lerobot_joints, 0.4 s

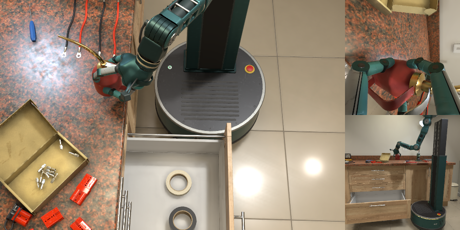R joints 29 16 93 -8 -76 96, 454 -352 1039, -6 -81 -58, -72 -37 59, 59, tips 0 -27 150, 16 9 150, -59 34 152. Torso joints 845. Camera 1060 -140 2096, -43 -2 -90, -3 100 0
{"j1.pos": 29.3, "j2.pos": 16.1, "j3.pos": 93.3, "j4.pos": -7.9, "j5.pos": -75.6, "j6.pos": 95.5, "grip.pos": 40, "thumb_x.pos": 0.0, "thumb_y.pos": -27.0, "thumb_z.pos": 149.6, "index_x.pos": 15.9, "index_y.pos": 9.2, "index_z.pos": 150.0, "middle_x.pos": -59.3, "middle_y.pos": 34.2, "middle_z.pos": 152.4, "t1.pos": 845.0}

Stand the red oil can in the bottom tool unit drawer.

{"j1.pos": 18.1, "j2.pos": 12.3, "j3.pos": 100.1, "j4.pos": -6.9, "j5.pos": -78.4, "j6.pos": 92.9, "grip.pos": 30, "thumb_x.pos": 0.0, "thumb_y.pos": -4.7, "thumb_z.pos": 139.4, "index_x.pos": -14.1, "index_y.pos": -2.8, "index_z.pos": 129.0, "middle_x.pos": -10.3, "middle_y.pos": 6.2, "middle_z.pos": 142.4, "t1.pos": 845.1}
